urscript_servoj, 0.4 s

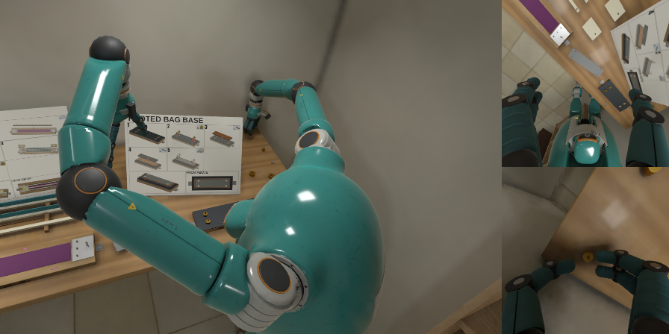R joints 62 88 -86 50 -60 64 64, 382 -704 823, 0 -1 -100, 8 100 -1, 26, tips 0 -22 130, 12 21 131, -12 21 131. L joints 120 37 -66 71 -73 109 -25, 486 25 1181, 0 0 -100, 0 -100 0, 126, tips 0 75 145, 12 -74 147, -12 -74 147. Torso joints 467. Base. Camera 23 502 1700, 20 -72 -66, -92 -37 14
servoj([1.0809, 1.5413, -1.4986, 0.8723, -1.0410, 1.1157, 1.1191]) # right
rq_move(202) # right
set_thumb([0.000, -0.022, 0.130]) # right
set_index([0.012, 0.021, 0.131]) # right
set_middle([-0.012, 0.021, 0.131]) # right
servoj([2.0924, 0.6445, -1.1491, 1.2326, -1.2809, 1.8970, -0.4439]) # left
rq_move(0) # left
set_thumb([0.000, 0.075, 0.145]) # left
set_index([0.012, -0.074, 0.147]) # left
set_middle([-0.012, -0.074, 0.147]) # left
set_torso([0.467])
set_base([0.000, 0.000, 0.0000])

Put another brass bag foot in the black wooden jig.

servoj([1.0470, 1.5003, -1.4960, 0.8324, -1.0244, 1.0872, 1.1015]) # right
set_index([0.012, 0.020, 0.131]) # right
set_base([0.000, 0.000, -0.0001])
